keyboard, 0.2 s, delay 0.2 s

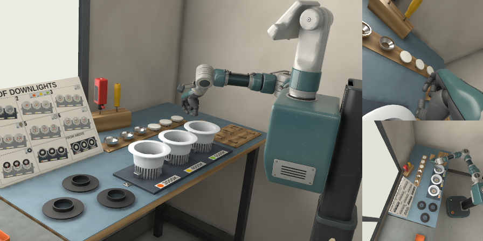R 91 560 1667, 19 98 9, -55 3 83, 7, tips 17 31 106, 18 63 108, 6 43 74, -10 40 66, -22 39 59. Base. Camera 664, 3 33 94, 100 -9 0

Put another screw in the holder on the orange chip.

> d11 f6 w44 i1 e1 l1
